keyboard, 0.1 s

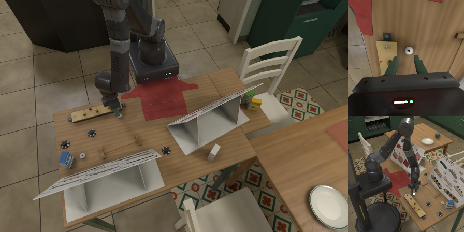R -263 913 607, -1 100 0, 50 1 -87, 42. Base. Camera 1770, 4 84 54, 100 -4 0

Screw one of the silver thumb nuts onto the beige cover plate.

> d4 f1 s1
